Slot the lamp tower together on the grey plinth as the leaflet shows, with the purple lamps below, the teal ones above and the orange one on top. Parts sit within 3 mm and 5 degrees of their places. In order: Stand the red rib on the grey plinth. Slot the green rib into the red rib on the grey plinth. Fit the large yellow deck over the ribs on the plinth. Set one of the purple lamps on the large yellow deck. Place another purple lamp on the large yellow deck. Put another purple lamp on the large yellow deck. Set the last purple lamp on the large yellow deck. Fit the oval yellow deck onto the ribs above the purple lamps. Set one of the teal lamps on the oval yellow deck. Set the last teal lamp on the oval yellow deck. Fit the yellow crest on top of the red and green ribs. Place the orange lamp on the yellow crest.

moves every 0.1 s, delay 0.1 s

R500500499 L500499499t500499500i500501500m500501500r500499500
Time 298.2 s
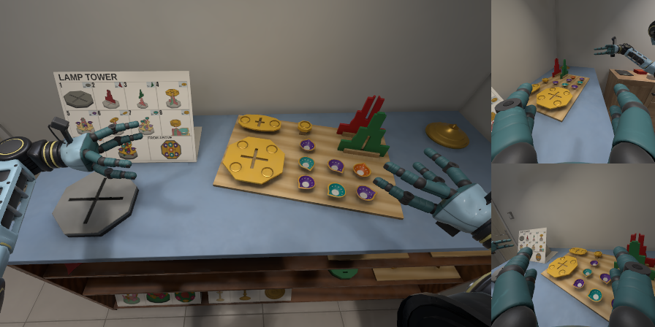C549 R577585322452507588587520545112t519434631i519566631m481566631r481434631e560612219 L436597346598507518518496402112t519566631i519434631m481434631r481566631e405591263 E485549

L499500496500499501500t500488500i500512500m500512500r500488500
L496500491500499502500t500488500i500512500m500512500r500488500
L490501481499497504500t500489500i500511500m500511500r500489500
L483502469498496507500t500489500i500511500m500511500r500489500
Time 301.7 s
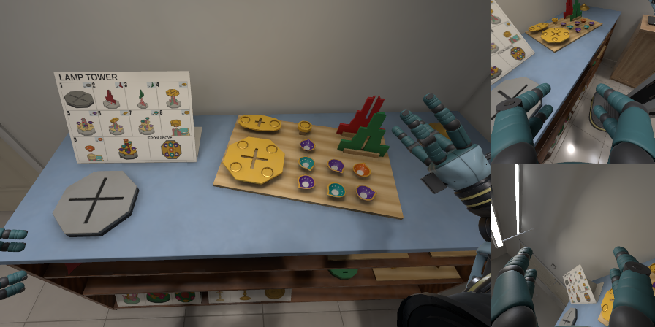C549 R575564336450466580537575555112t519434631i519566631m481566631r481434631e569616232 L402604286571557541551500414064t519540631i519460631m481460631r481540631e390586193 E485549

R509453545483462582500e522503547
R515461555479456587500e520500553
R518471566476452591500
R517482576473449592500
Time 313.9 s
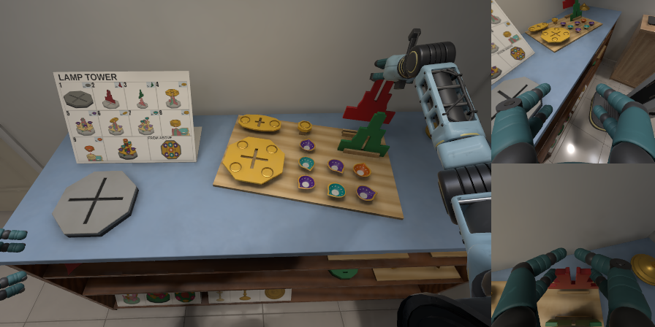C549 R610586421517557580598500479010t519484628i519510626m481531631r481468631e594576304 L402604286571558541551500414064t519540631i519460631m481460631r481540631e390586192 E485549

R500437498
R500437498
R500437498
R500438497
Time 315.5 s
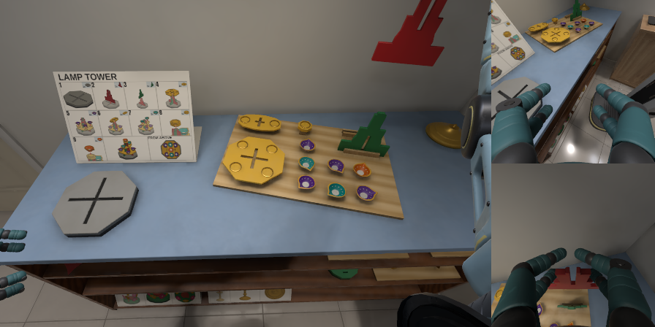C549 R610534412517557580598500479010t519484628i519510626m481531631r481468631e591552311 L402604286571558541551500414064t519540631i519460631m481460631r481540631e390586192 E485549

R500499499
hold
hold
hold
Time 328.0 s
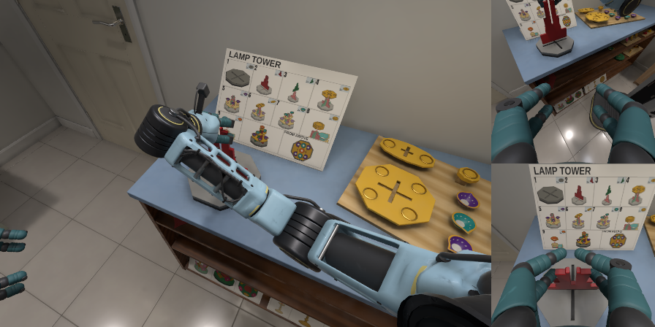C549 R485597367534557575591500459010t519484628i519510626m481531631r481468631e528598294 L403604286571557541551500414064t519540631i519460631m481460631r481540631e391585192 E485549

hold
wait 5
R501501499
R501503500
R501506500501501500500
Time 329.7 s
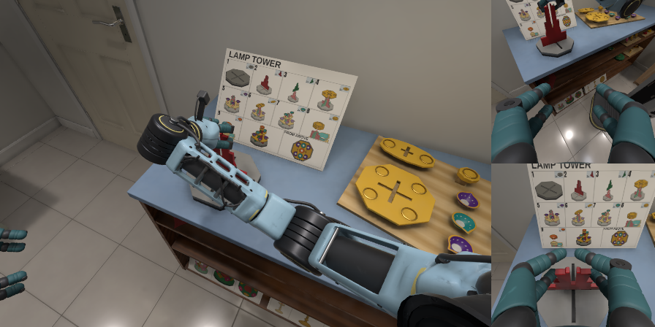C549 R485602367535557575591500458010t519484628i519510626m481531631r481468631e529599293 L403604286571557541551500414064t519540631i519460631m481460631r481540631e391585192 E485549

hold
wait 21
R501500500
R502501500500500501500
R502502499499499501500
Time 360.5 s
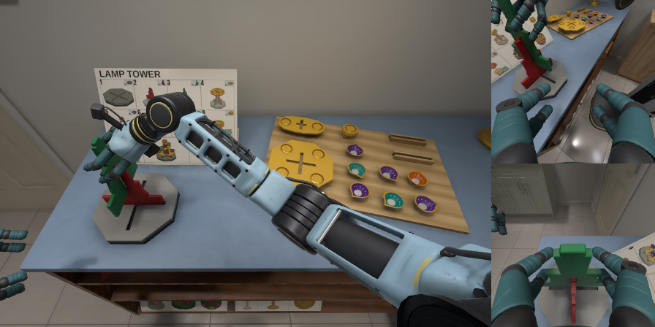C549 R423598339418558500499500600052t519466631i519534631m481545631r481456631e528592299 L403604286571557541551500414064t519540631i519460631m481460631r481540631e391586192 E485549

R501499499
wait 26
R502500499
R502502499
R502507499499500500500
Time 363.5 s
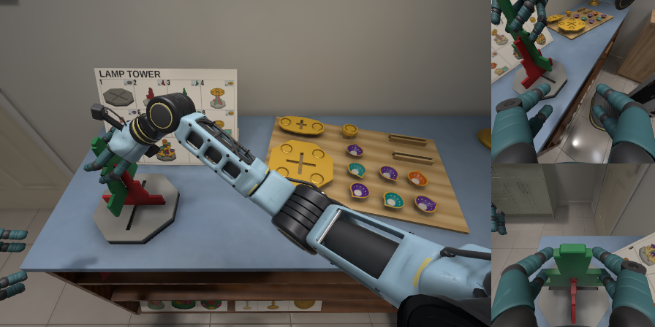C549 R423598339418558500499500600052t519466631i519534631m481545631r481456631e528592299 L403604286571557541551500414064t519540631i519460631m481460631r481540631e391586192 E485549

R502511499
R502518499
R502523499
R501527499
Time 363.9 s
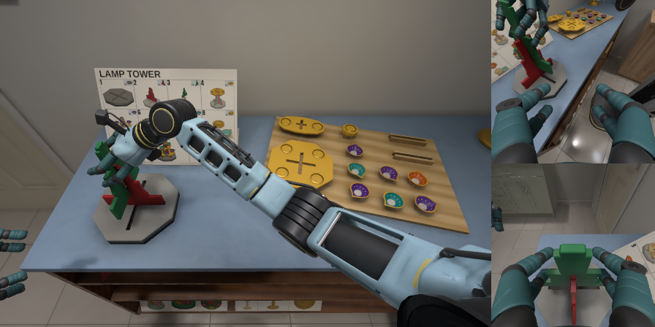C549 R423604339418558499499501600052t519466631i519534631m481545631r481456631e528594298 L403604286571557541551500414064t519540631i519460631m481460631r481540631e391586192 E485549

R501528499
R501526499
R502522499
R502516499
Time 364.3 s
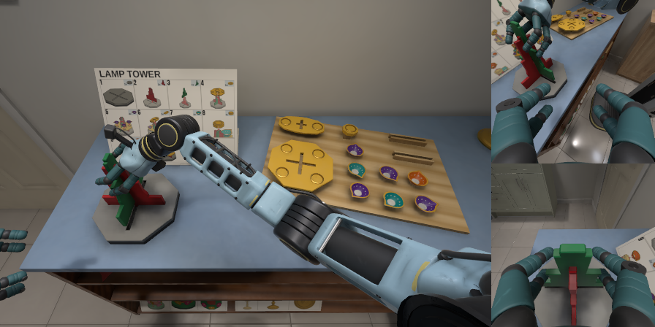C549 R423612339418558499499501600052t519466631i519534631m481545631r481456631e529596296 L403604286571557541551500414064t519540631i519460631m481460631r481540631e391586192 E485549

R502511499
R501507499
R501506499
R501505499
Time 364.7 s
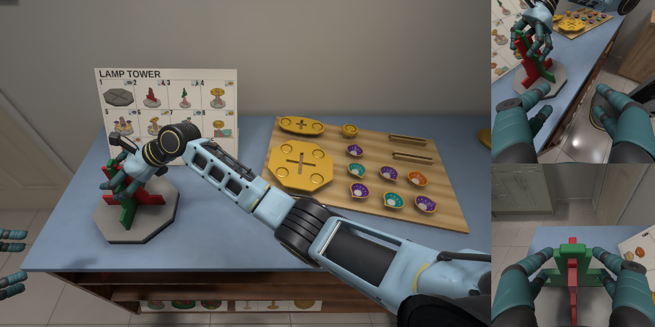C549 R423616339418558499499501600052t519466631i519534631m481545631r481456631e529597295 L403604286571557541551500414064t519540631i519460631m481460631r481540631e391586192 E485549

R502504499
hold
hold
hold
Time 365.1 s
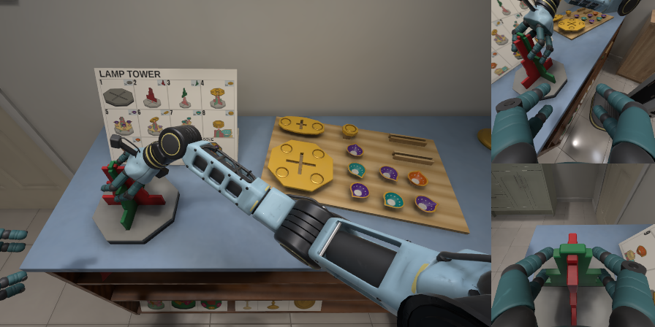C549 R423617339418558499499501600052t519466631i519534631m481545631r481456631e529597295 L403604286571557541551500414064t519540631i519460631m481460631r481540631e391586192 E485549

hold
hold
hold
R501499499
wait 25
R502500499
R502501499
R502502499501501500500
R501502499t500491500i500510500m500458491r500542491
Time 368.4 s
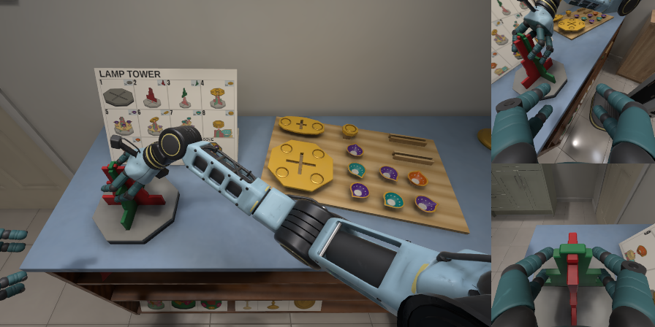C549 R423617339418558499499500600052t519466631i519534631m481545631r481456631e529597295 L403604286571557541551500414064t519540631i519460631m481460631r481540631e391586192 E485549

Rt500479500i500521500m500467498r500532498
R501501499m500469499r500530499
Rm500471499r500529499
Rm500472499r500527499
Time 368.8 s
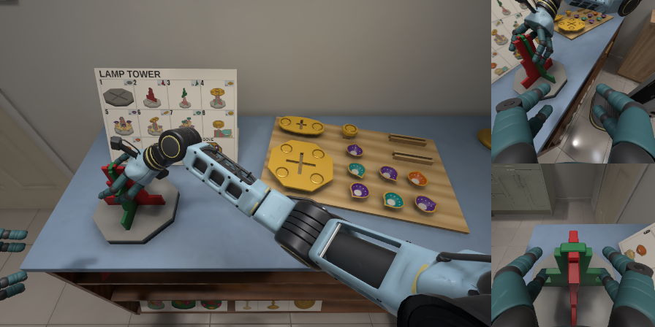C549 R423618339418558500500500600089t519447631i519552632m481545633r481455633e529598294 L403604286571557541551500414064t519540631i519460631m481460631r481540631e391586192 E485549

Rm500474499r500525499
Rm500476499r500523500
Rm500478499r500521500
Rm500479499r500519500
Rm500481500r500517500
Rm500483500r500515500
Rm500485500r500513500
R501500499m500487500r500511500
R501497499m500489500r500509500
R501492499m500490500r500508500
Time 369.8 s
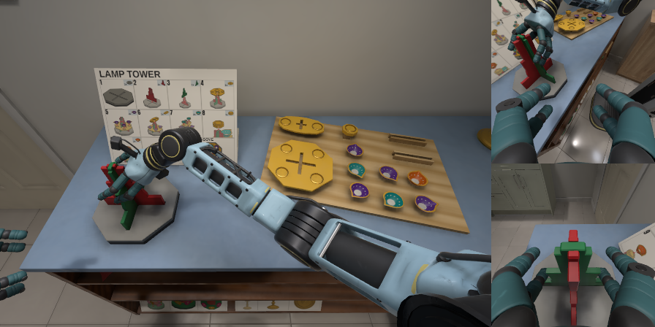C549 R423618339418558500500500600093t519445631i519555631m481546633r481454633e529598295 L403604286571557541551500414064t519540631i519460631m481460631r481540631e391586192 E485549

R501481499m500492499r500506499
R501469499m500494499r500504499
R501458499m500496499r500503499
R501453499m500498500r500502500e497485513
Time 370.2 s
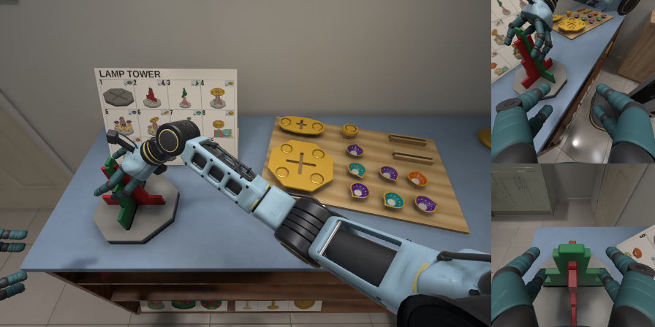C549 R423612339418558500500500600094t519445631i519555631m481545632r481453632e529597295 L403604286571557541551500414064t519540631i519460631m481460631r481540631e391586192 E485549

R501458499m500501500r500501500
R502467499m500502500r500499500
R502480499m500503500r500498500
Rm500505500r500496500
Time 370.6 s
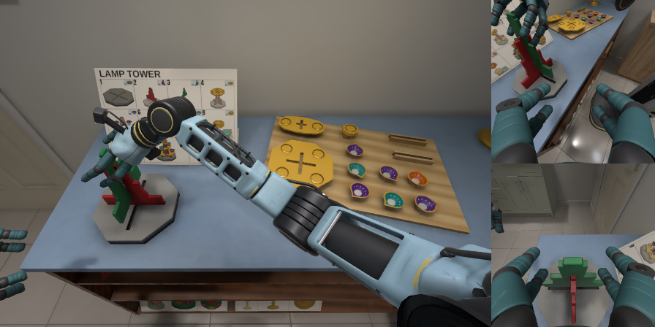C549 R423599339418558500500500600094t519445631i519555631m481547632r481452632e528592299 L403604286571557541551500414064t519540631i519460631m481460631r481540631e391585192 E485549

Rm500507499r500494499
Rm500506499r500494499
hold
hold
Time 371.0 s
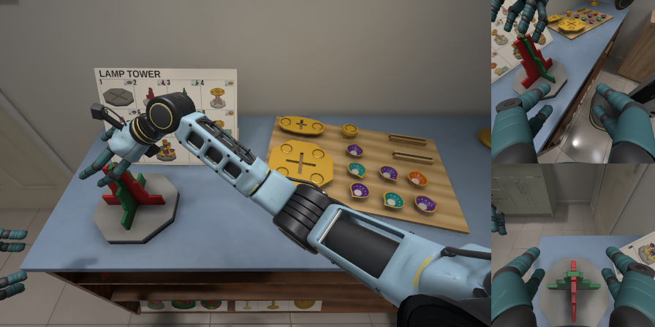C549 R423598339418558500500500600094t519445631i519555631m481554631r481446631e528592299 L403604286571557541551500414064t519540631i519460631m481460631r481540631e391585192 E485549

B500498496
B500491484
B500482468
B500473452
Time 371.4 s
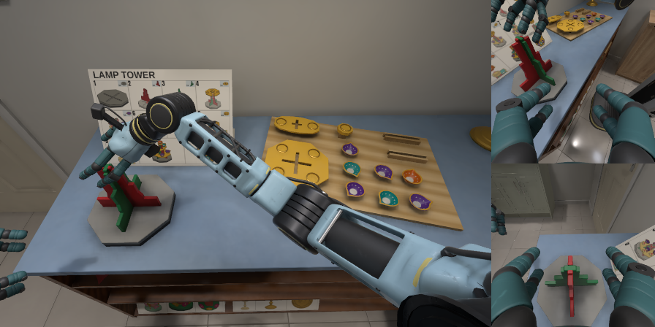C549 R424598340419558500500499600094t519445631i519555631m481554631r481445631e530592300 L403604286571557542551500414064t519540631i519460631m481460631r481540631e393586193 E485549

B499467439
B499463431
B499461429
B499462432
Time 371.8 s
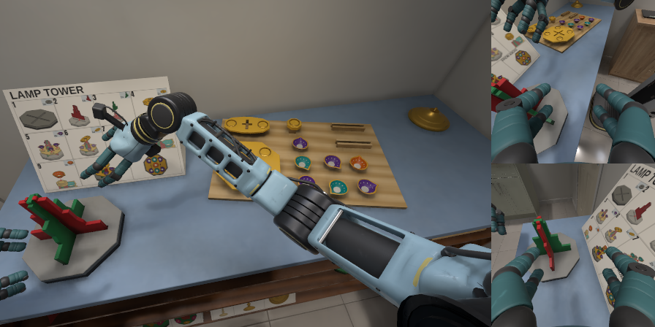C549 R423598339418558500500500600094t519445631i519555631m481554631r481445631e528592299 L403604286571558541551500414064t519540631i519460631m481460631r481540631e391585192 E485549

B499467439
B499473450
B500481465
B500491483
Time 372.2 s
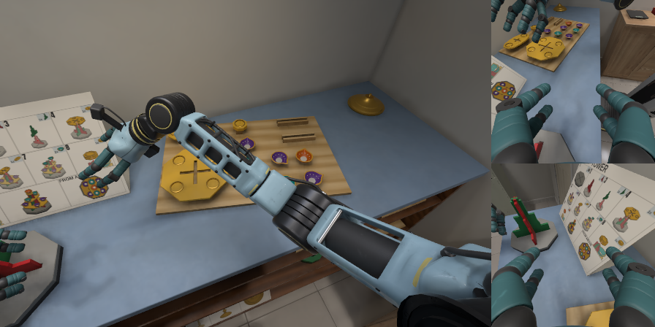C549 R422598339418557500500500600094t519445631i519555631m481554631r481445631e527592299 L402604285570558541551500414064t519540631i519460631m481460631r481540631e390586192 E485549

hold
hold
hold
R502499500
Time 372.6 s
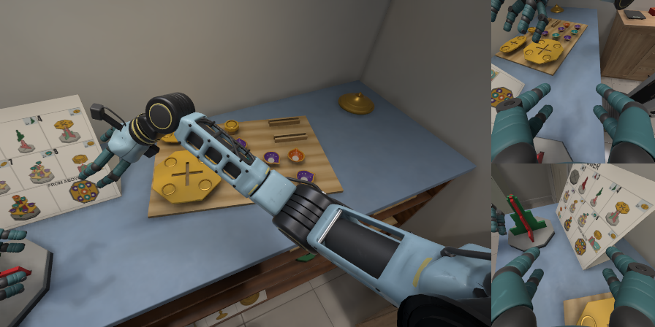C549 R423598339418558500500500600094t519445631i519555631m481554631r481445631e529592299 L403604286571557541551500414064t519540631i519460631m481460631r481540631e391586192 E485549

hold
hold
hold
hold
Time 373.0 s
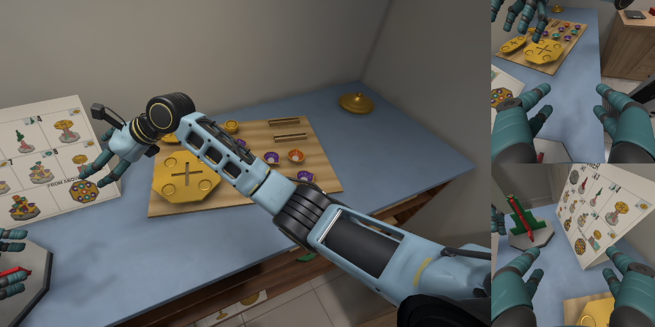C549 R423598339418558500500500600094t519445631i519555631m481554631r481445631e528592299 L403604286571558541551500414064t519540631i519460631m481460631r481540631e391585192 E485549

hold
hold
hold
R501503499e499503500 L501503499e499503501
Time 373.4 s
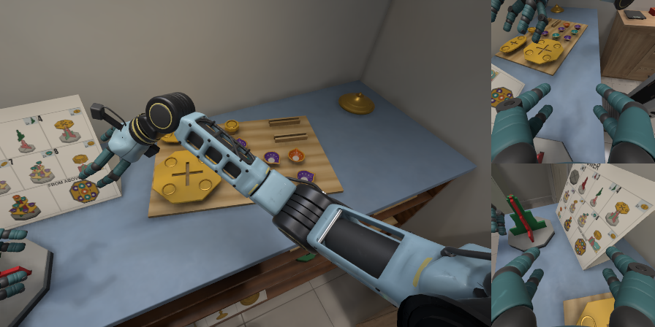C549 R423598339418558500500500600094t519445631i519555631m481554631r481445631e528592299 L403604286571557541551500414064t519540631i519460631m481460631r481540631e391585192 E485549

R501510499e499510500 L501511499e499511501
R501520499e499519500 L501520499e500520501
R501528499e500526499 L501528499e500526501
R501532499e500529499 L501532500e500529500
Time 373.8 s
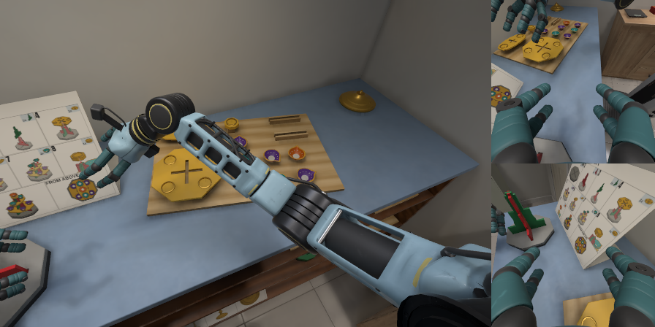C549 R423598339418558500500500600094t519445631i519555631m481554631r481445631e528592299 L403605286571557541551500414064t519540631i519460631m481460631r481540631e391586192 E485549

R502532499e500529499 L501532499e500529500
R502527499e499527500 L502526499e499527501
R502517499e498521501 L502517499e498523501
R501508499
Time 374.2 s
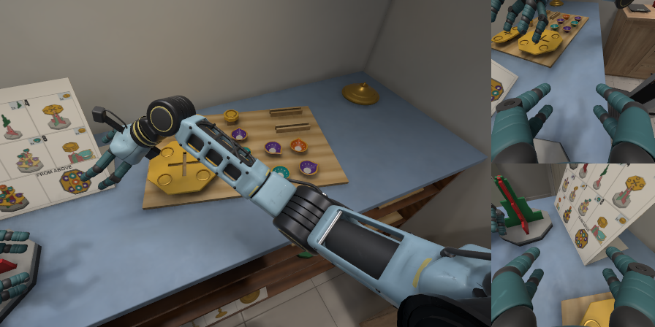C549 R423599339418558500500500600094t519445631i519555631m481554631r481445631e528592299 L403605286571557541551500414064t519540631i519460631m481460631r481540631e391586192 E485549

hold
hold
hold
R506500502 L503499506500501501500
R513499505500499500500t500506500i500495500m500494500r500506500 L506498515499502502500t500494500i500505500m500505500r500495500
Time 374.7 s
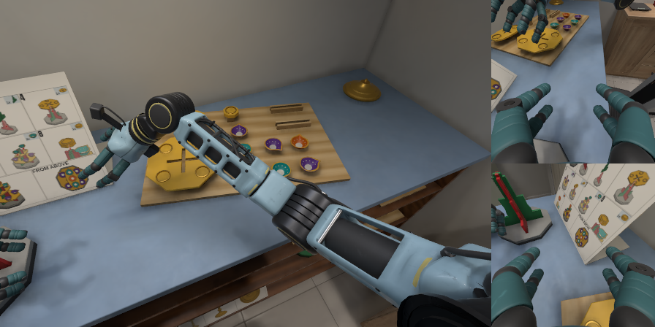C549 R423598339418558500500500600094t519445631i519555631m481554631r481445631e528592299 L403604286571557541551500414064t519540631i519460631m481460631r481540631e391586192 E485549

R525499511500498500500t500512500i500488500m500488500r500512500 L513495531498505505500t500490500
R535499515t500512500r500512500 L519493545497507507500t500495500i500505500m500505500r500495500
R540500518500497500500t500511500i500489500m500489500r500512500 L521493549496507508500t500495500i500505500m500505500r500495500
R541500518500497500500t500512500i500489500m500489500r500512500 L517495546496506508500i500505500m500505500r500495500
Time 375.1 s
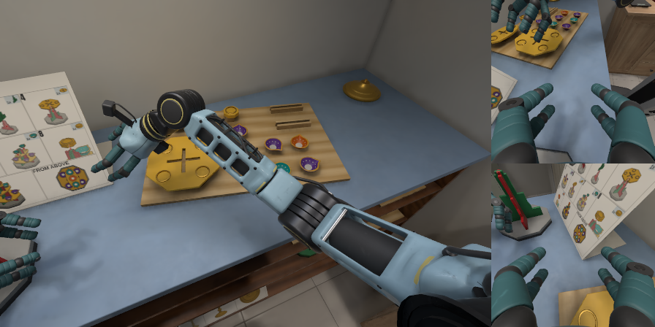C549 R429597342418558499499499600075t519455631i519546631m481545631r481454631e532593301 L406603294571561537546500411052t519533631i519464631m481464631r481536631e384580200 E485549

R541500518500497500500t500512500i500488500m500488500r500512500 L513496541497504507500e490495550
R545502519500497500500t500505500i500490500m500490500r500505500 L515498546498505508500i500501500m500501500r500499500e504524561
R552505523500496500500t500504500i500495500m500495500r500505500 L521500556498507509500i500502500m500502500r500498500
R559510527499495500500 L527502566497509511500
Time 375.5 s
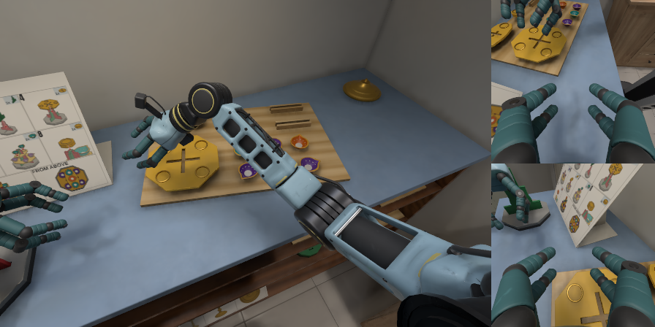C549 R442598348418558497496499600049t519468631i519534631m481533631r481466631e540595302 L411602308568568529540499408046t519530631i519468631m481468631r481532631e379574216 E485549

R563514529499495500500t500507499i500493499m500492499r500509499 L530505571497510512500
R563518528499495501500t500501500i500498500m500499500r500502500 L531508571497510513500
R562521527500496500500 L530512569497510513500
R559524526500496500500m500502500 L529515567498509512500
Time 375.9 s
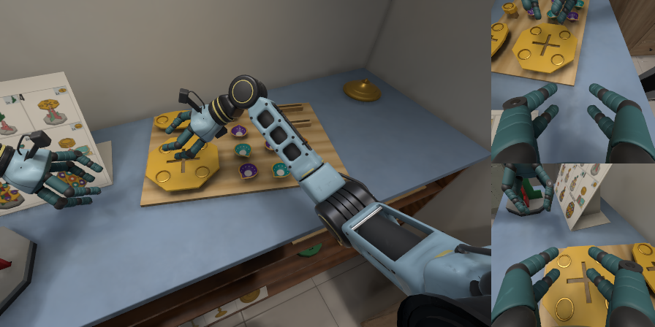C549 R463603357418557492490500600041t519472631i519529631m481528631r481472631e552596303 L420605332562577517528499404044t519530631i519470631m481470631r481530631e389581251 E485549

R556526524500496500500i500501500 L528518566498509512500
R548526521500496500500 L526521558499508511500
R538525516 L522523548500507510500
R525520510 L515520532501505508500
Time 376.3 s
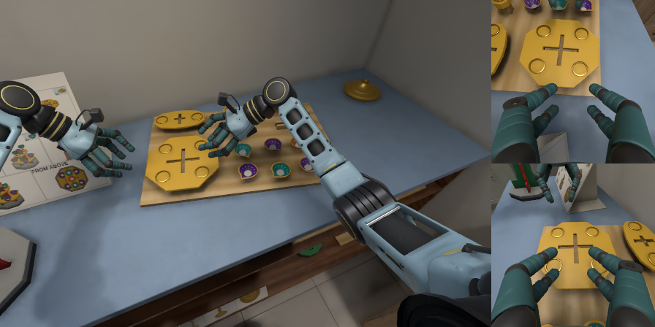C549 R478610364419557489487500599043t519470631i519530631m481530631r481470631e558596304 L427610350555583509519498402044t519530631i519470631m481470631r481530631e401576269 E485549

R513514504 L509516518
R505508501 L504510507
R501504499
hold
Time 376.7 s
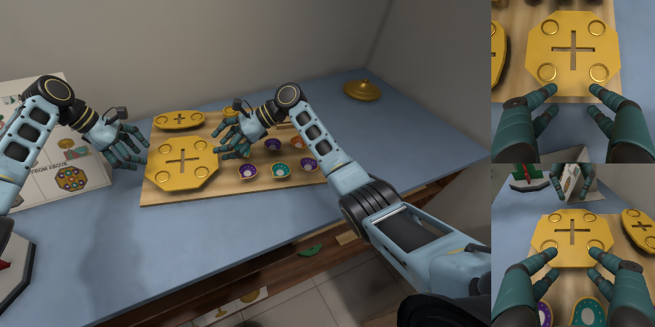C549 R484616367419557488485500599043t519470631i519530631m481530631r481470631e559596304 L430616359550586507515500401044t519530631i519470631m481470631r481530631e412571278 E485549

L501501498500500501500
L501500498
hold
hold
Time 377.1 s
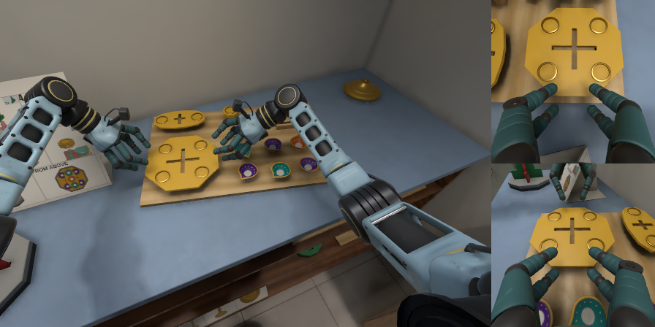C549 R485616367419557488485500599043t519470631i519530631m481530631r481470631e559596304 L430617359549587507515500401044t519530631i519470631m481470631r481530631e412571278 E485549

hold
hold
R499499499 L501498497
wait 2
L501499497
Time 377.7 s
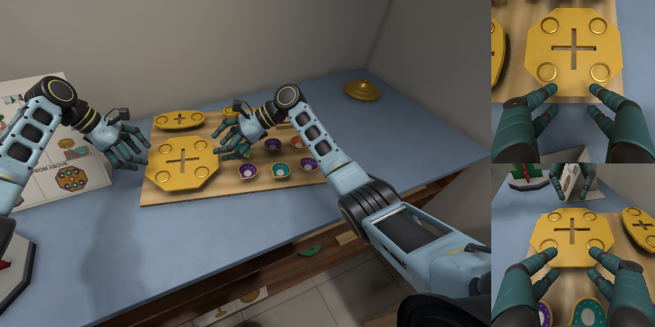C549 R484616367419557488485500599043t519470631i519530631m481530631r481470631e559596304 L430617359549587507515500401044t519530631i519470631m481470631r481530631e412571278 E485549

R500499498
hold
hold
R501502498 L501502498
R501505498 L501506499
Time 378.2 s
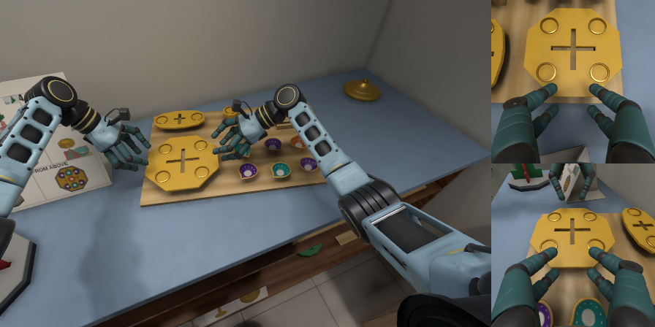C549 R484616367419557488485500599043t519470631i519530631m481530631r481470631e559596304 L430617359549587507515500401044t519530631i519470631m481470631r481530631e412571278 E485549

R500510497 L503512499
R499514497 L504516499
R498515497 L504516498
R498512498 L503513498
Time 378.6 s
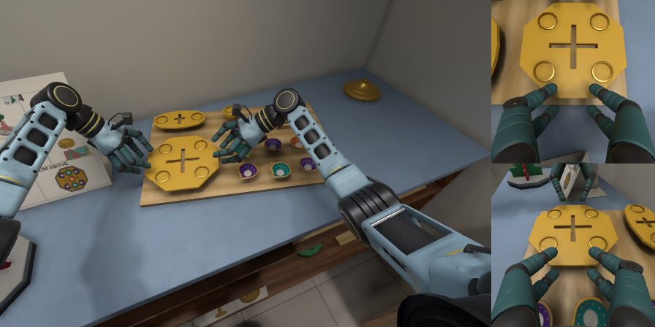C549 R484620367419557488485500599043t519470631i519530631m481530631r481470631e559597303 L431622359549587507515500401044t519530631i519470631m481470631r481530631e413573278 E485549

R498508498 L502507498501499500500
L502503498
R497501498 L503501499
R496499498 L505500499
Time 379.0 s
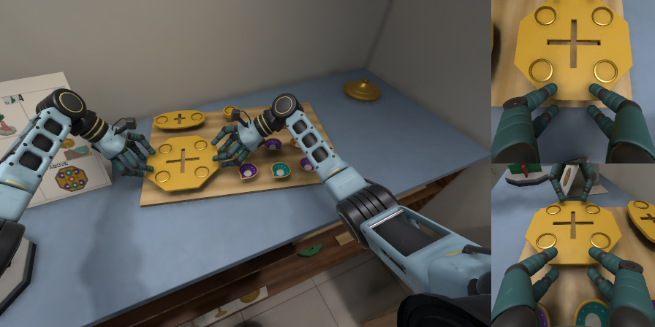C549 R483622366419557488485500599043t519470631i519530631m481530631r481470631e558597302 L432624359549587508515500401044t519530631i519470631m481470631r481530631e413574278 E485549

R495499498 L506499499
R495499498 L506499499
R496499498 L505499499
R497499498 L504499499
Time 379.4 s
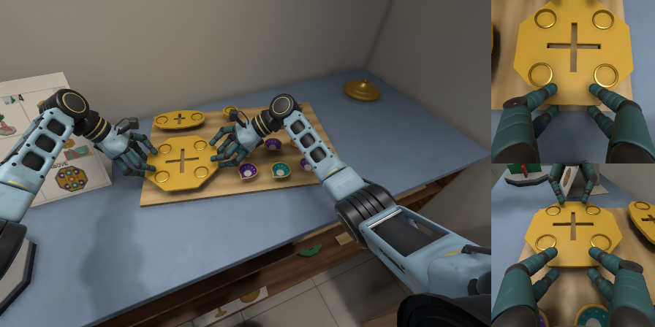C549 R482622366419558488485500599043t519470631i519530631m481530631r481470631e558597303 L433624359549587508515500401044t519530631i519470631m481470631r481530631e413574278 E485549

R497498498 L503498499
R497496498 L503495499
R497490498 L503490499
R498484498 L503484498500500499500
